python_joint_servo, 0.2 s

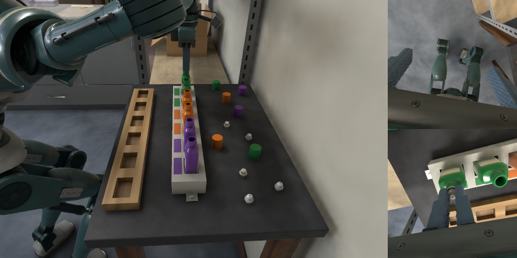R joints -18 114 25 111 -66 87 -98, 379 -378 132, 0 0 -100, -80 -60 0, 11. L joints 151 25 -120 87 -38 97 -130, 399 123 318, 0 0 -100, 0 -100 0, 110. Torso joints 252. Base. Camera -197 -791 420, 67 44 -60, 56 -83 3
right.servo_j([-0.309, 1.993, 0.432, 1.935, -1.159, 1.514, -1.711])
right.gripper.move(0.011)
left.servo_j([2.632, 0.434, -2.088, 1.513, -0.656, 1.693, -2.263])
left.gripper.move(0.110)
torso.move(0.252)
base.move(0.000, 0.000, 0.000)

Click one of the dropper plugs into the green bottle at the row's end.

right.servo_j([-0.295, 2.005, 0.442, 1.918, -1.137, 1.536, -1.720])
right.gripper.move(0.007)
left.servo_j([2.632, 0.433, -2.088, 1.512, -0.656, 1.694, -2.264])
